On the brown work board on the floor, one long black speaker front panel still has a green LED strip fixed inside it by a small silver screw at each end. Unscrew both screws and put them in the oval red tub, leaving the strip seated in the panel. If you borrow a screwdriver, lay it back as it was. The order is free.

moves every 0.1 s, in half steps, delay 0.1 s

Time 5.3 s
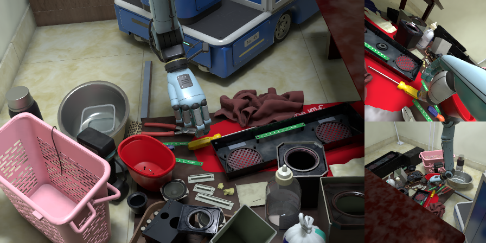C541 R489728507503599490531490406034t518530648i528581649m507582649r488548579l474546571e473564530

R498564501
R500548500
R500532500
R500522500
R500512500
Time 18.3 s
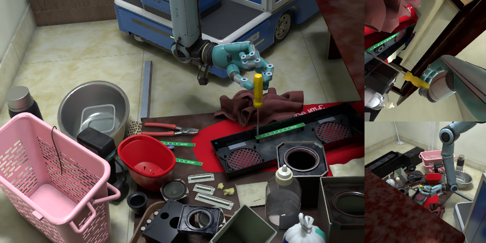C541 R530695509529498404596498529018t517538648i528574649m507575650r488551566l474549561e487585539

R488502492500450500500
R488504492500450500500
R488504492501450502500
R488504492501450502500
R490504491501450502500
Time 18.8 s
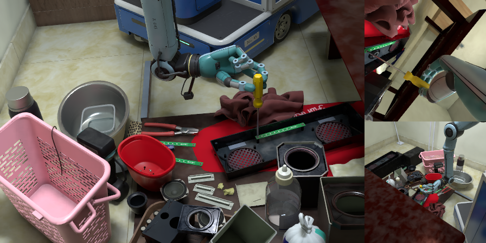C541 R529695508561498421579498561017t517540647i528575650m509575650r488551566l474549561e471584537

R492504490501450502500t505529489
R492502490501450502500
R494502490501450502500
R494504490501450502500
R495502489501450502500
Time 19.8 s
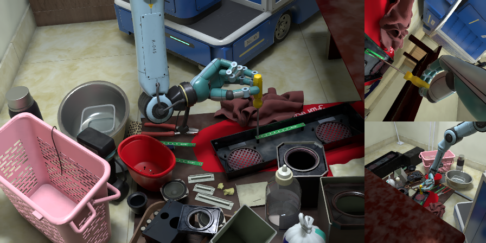C541 R528695507597499477523498597017t517540647i528575650m509575650r488551566l474549561e470594537

Rt506529489
hold
hold
hold
hold
Rt507529489m497481490
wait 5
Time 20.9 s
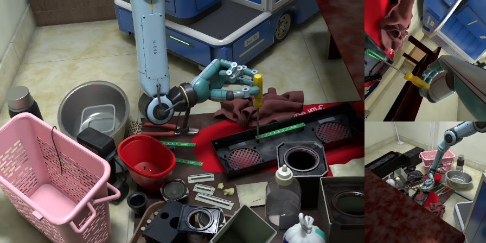C541 R528695507598499478522498598017t517540647i528574650m506575650r488551566l474549561e470594537

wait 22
R501498502500500500500
R501496502500506500500t509529489i497482494
R500496506500518500500
R502496510499532498500
R503496512500542500500
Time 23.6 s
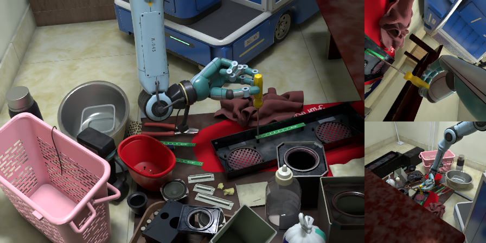C541 R528695507596499472528498596017t517539647i527574650m506574649r488551566l474549561e469592536

R503498512502546499500
R503500512502548499500
R503500512502548499500
R505500513500548500500
R506500510500548500500e510486498
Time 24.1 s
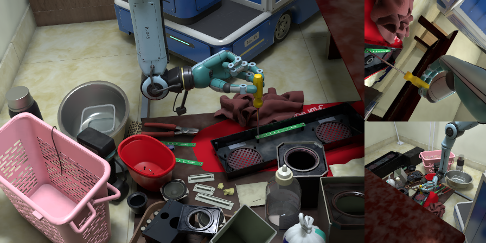C541 R528695508580499440560498580017t518538648i527574650m506574649r488551566l474549561e466585536

R509498511499548498500
R508498510501548497500
R508498510499548498500
R509500507499548498500
R510500509500550500500t506530489m500483492
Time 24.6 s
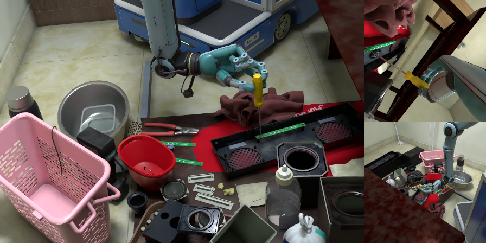C541 R529694508554499416584498554017t520538648i527575650m506572648r488551566l474549561e471583536

R509500507500550500500t502531488m501486493
R509500507500550500500
R510500504497548499500t500531488m500487494
R512498503497548499500
R512498503497550499500
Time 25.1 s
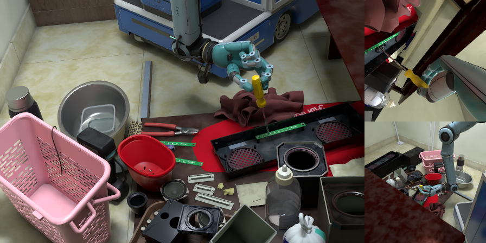C541 R530695509520499402598498520017t522538648i527575650m507571648r488551566l474549561e488584538

R512498503498550501500
R512498503498550501500t499531488
R513498501498550501500
R515498500497550499500
R515496500497550499500
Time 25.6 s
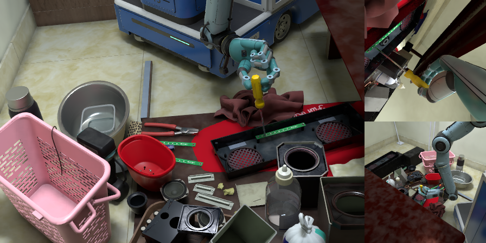C541 R530695509481499402598499481017t520538648i527574650m507572648r488551566l474549561e521586548

R514496498497550499500
R514496498499550498500
R516496496500552500500
R516496496500552500500
R517496495499550498500
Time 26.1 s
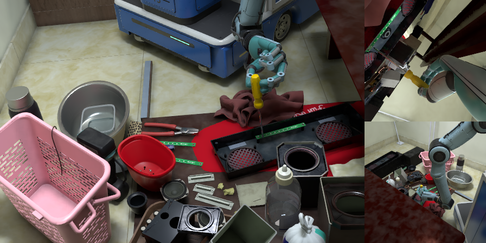C541 R531695509450499414586499450017t519538648i527574650m507572648r488551566l474549561e542585558

R516498496499550498500t499530488
R515498494499548498500
R511500495499534498500
hold
hold
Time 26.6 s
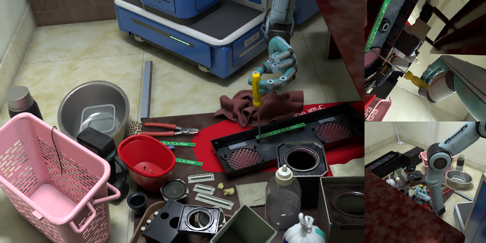C541 R532695509425499434566498425017t517538648i527574650m507573649r488551566l474549561e557583568

hold
R502498499
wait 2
R500496500
R500494500501500502500
R499494498503500503500
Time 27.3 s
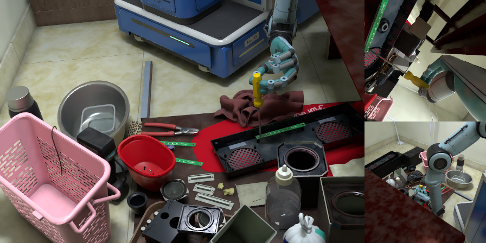C541 R532694509424499435565498424017t517538648i527574650m507573649r488551566l474549561e557582568

R500498496505500507500
hold
hold
R499500498
hold
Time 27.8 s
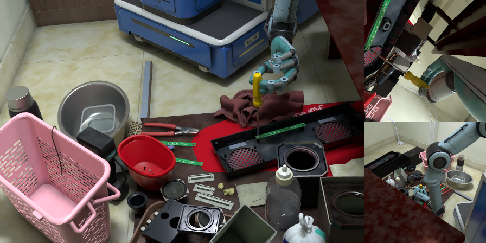C541 R532694508424498435565502424017t517538648i527574650m507573649r488551566l474549561e557582568

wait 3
R501500502
hold
R499502503
R498502501
R500502500
R500502500
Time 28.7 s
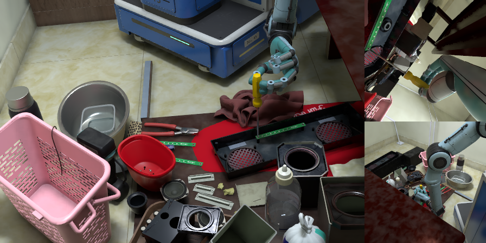C541 R532694508424498435565502424017t517538648i527574650m507573649r488551566l474549561e557582568

R500502500
R500504500
hold
R500502500
R500502500i499483493m500486493
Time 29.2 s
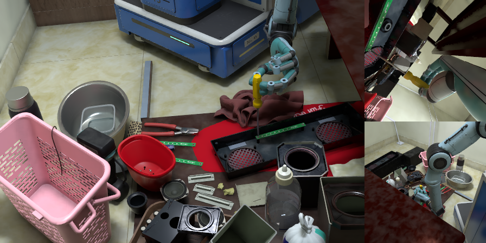C541 R532695508424498435565501424017t517539648i527574650m507573649r488551566l474549561e557583568

hold
R500500500
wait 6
R497504503503500501500
R496504502503498501500
R495504504503486501500
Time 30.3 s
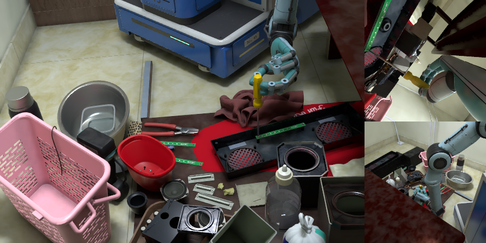C541 R532695508424498435565501424017t517539648i529574649m508574648r488551566l474549561e557583568

R492504506503470501500
R489504509503460501500
R489504509500454500500
R488506507500454500500
R488506507501452502500
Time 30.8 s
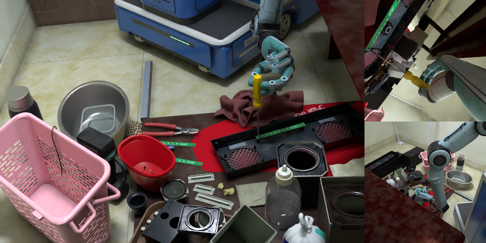C541 R532695508439498421579502439017t518539648i529574649m508574649r488551566l474549561e550583564

R488506507503452501500
R488506507503452501500
R487504505503454501500t502530488m499486494
R485506506503452501500
R485506506502452499500
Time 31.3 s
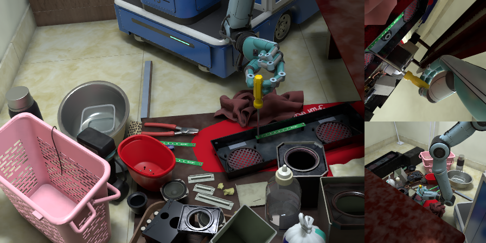C541 R531695508469498405595502469017t517539647i529574649m508574649r488551566l474549561e531585552

R487506505502452499500
R486504504500452500500
R486504504501452502500t503528489i496481493m499484493
R486504502501450502500
R487504501501450502500
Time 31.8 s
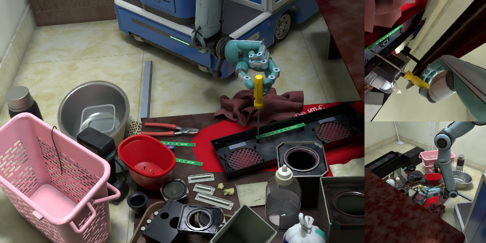C541 R530695508503497400600501503017t517540647i529574649m508574649r488551566l474549561e504585542

R488504498501450502500
R488504498503452501500
R488504497503452501500
R488504497501452502500
R490504496501450502500
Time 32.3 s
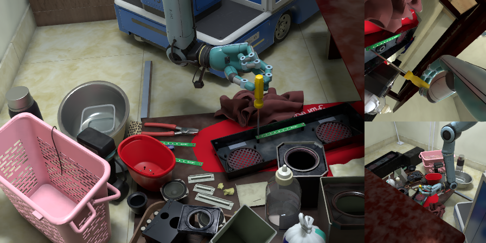C541 R530695508537498407593501537017t517540647i528575649m508574649r488551566l474549561e481584538

R490504496501450502500
R491502493501452502500
R491504493501452502500
R492502492501452502500
R492504492501452502500t504528489
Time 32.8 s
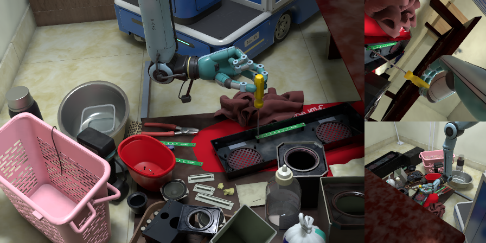C541 R529695508566497425575502566017t517540647i528575649m508574649r488551566l474549561e469583536

R492504492501452502500
R494504492501452502500
R496502491501452502500
R496504491501452502500
R496504491501454502500
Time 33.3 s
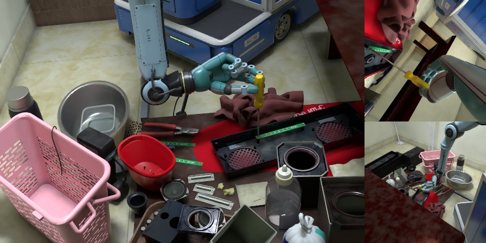C541 R529695507588497453547502588017t517540647i528575649m508574649r488551566l474549561e467587536

R497504493501456502500
R498504496501468502500
hold
hold
hold
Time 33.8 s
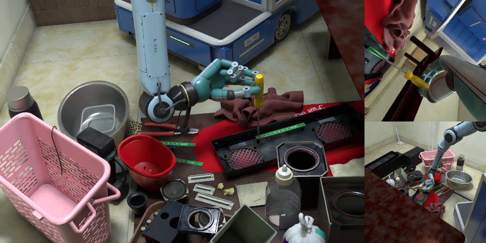C541 R529695507598498478522501598017t517540647i528575649m508574649r488551566l474549561e470594537

hold
R501500502498504501500
R501498502498506501500
Rt505528490
R501500502500502500500
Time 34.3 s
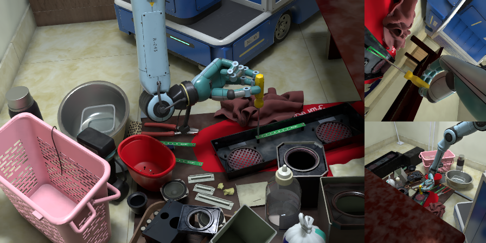C541 R529695507597498476524502597017t518540647i528575649m508574649r488551566l474549561e470593536

hold
hold
R500500504500516500500
R501500508500532500500
R502500510500544500500
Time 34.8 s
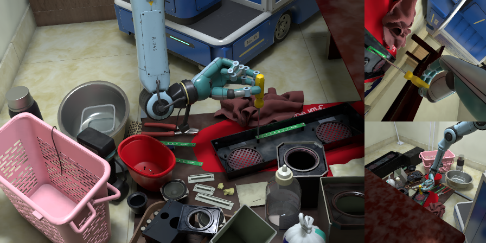C541 R529695507596498471529502596017t518539648i528574649m508574649r488551566l474549561e470592536

R502500510500548500500
R502500510501548502500t505530488
R505500511501548502500
R505502511500548500500e503480497
R506502510500548500500
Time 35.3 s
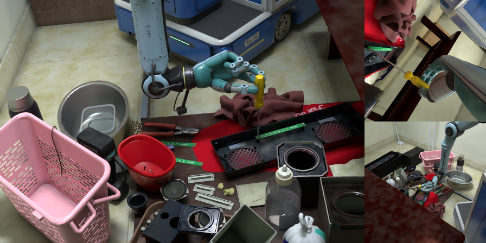C541 R529695507579498439561502579017t518539648i528574649m508573649r488551566l474549561e467584536

R506502510500548500500
R508500510500548500500
R508500510500548500500
R508500508500548500500
R508502508498548501500
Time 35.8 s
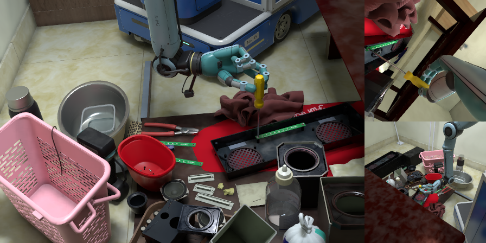C541 R530695508550499413587502550017t518538648i528574649m508573649r488551566l474549561e474582536

R509502507498550501500
R509502505498550501500
R509500507500550500500
R509502507500550500500
R511502506500550500500
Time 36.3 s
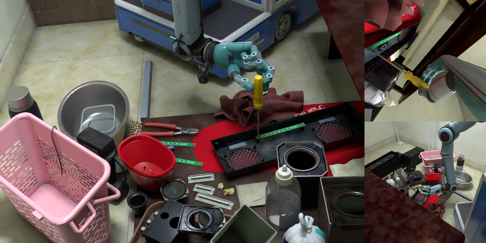C541 R530695508519499402598502519017t518538648i528573649m508573649r488551566l474549561e489583539

R510502504497550499500t505531488i498483494m499486494
R512502503498550501500
R512502503498550501500
R512502503498550501500
R512502502500550500500
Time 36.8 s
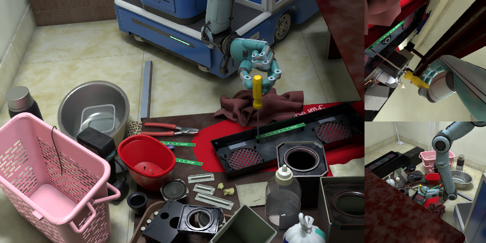C541 R530695508484498401599502484017t518538648i528573649m508573649r488551566l474549561e516585546

R512502502500550500500
R513500499500550500500
R513500499499552498500
R514500498499552498500
R514502498499550498500
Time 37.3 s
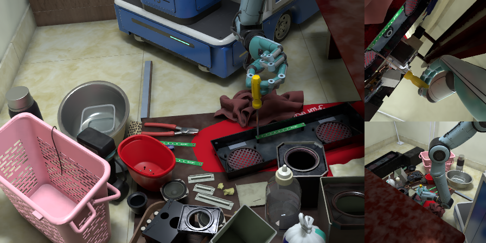C541 R531695508450498414586502450017t518538648i529573649m508573649r488551566l474549561e541584558

R514500496500550500500
R511502495500548500500
R510502498500534500500
hold
hold
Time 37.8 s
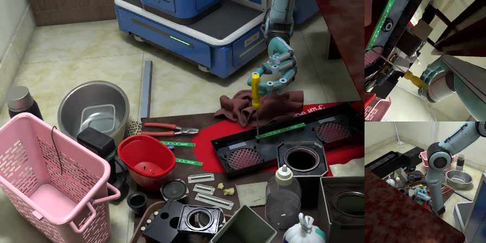C541 R531695508425498434566502425017t518538648i529573649m508573649r488551566l474549561e555582567

R504500498
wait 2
R501504497
R501504497500498500500
R498504501500480500500
R495504504500460500500
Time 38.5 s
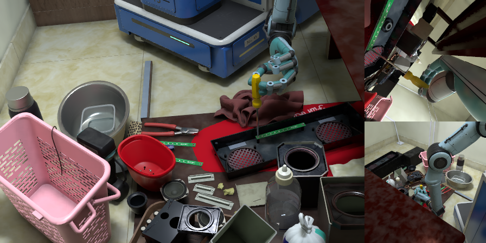C541 R532695508425498434566502425017t518538648i529573649m508573649r488551566l474549561e556582568

R490504506500446500500
R490504506501440497500
R488504507501438497500
R488504507500436500500
R487504505500436500500
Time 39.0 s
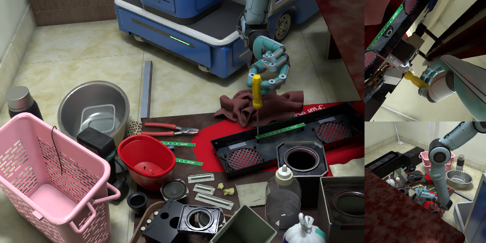C541 R531695508452498412588502452017t518538648i529574649m508573649r488551566l474549561e542584559

R486504504499436498500
R486504504501436497500
R484504503501436497500e319504435
R486504502500434500500
R485504500500434500500
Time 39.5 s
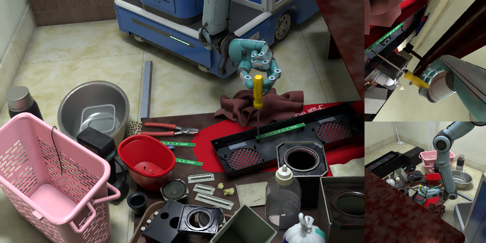C541 R531695508496498400600502496017t517539648i529574649m508574649r488551566l474549561e510585544

R485504500500434500500
R486502497502434499500
R485502495502434499500
R486502493500434500500
R485502491500436500500
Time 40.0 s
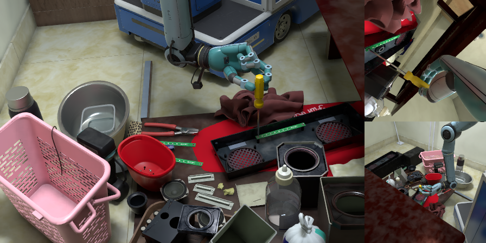C541 R530695508541498409591502541017t517539647i529574649m508574649r488551566l474549561e479583537

R487502490501436502500
R489502489501436502500
R490502487501436502500
R490504487501436502500
R492504486501436502500
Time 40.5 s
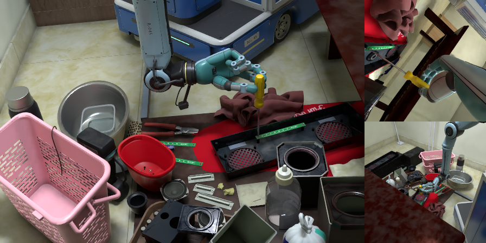C541 R529695508577497437563502577017t518539647i529574649m508574649r488551566l474549561e467584536

R495504487501436502500
R495502489501440502500
R497498493501456502500
R498494496501478502500
R500492500500498500500
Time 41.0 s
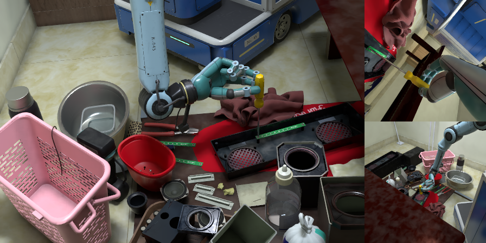C541 R529695507597498475525502597017t518539647i529574649m508574649r488551566l474549561e470592536

R501490502500516500500
R504492509500544500500
R507496517500572500500
R509498520500588500500
R509500520501594502500
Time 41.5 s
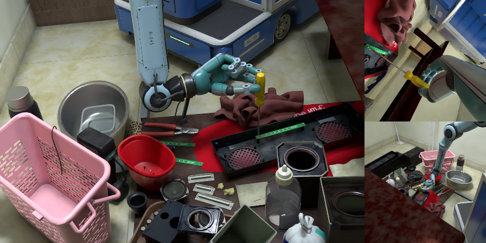C541 R529693507590497457543502590017t518539648i529574649m508574649r488551566l474549561e468586535

R510500520501596502500
R513500516501594502500e579496508
R513502514501588502500e610510510
R511502511499582503500
R511502511498578501500
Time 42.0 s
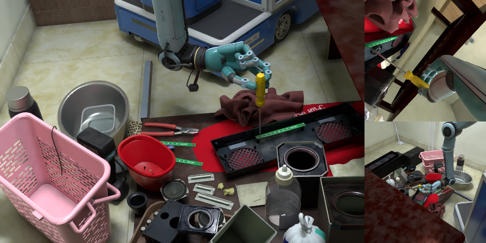C541 R531693508541499409591501541017t519539648i529574649m508574649r488551566l474549561e479581536

R512500508498572501500
R514500507498570501500
R514498503496568502500
R514498503496568502500
R516496502498568501500
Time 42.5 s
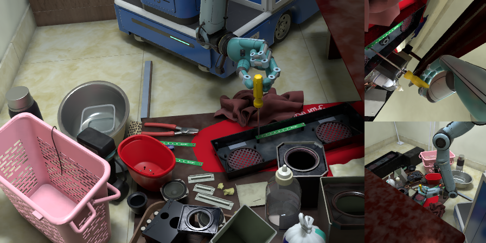C541 R530694508489499401599502489017t519539648i529574649m508574649r488551566l474549561e515583545

R517496499497570499500
R518496497497574499500
R518498497497578499500
R519498499499566498500
R516502502501550497500
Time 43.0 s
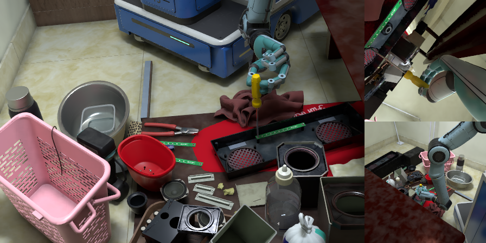C541 R531693507441497419581502441017t519539648i529574649m508574649r488551566l474549561e548582562

R512504502502530499500
R506502500
hold
hold
hold
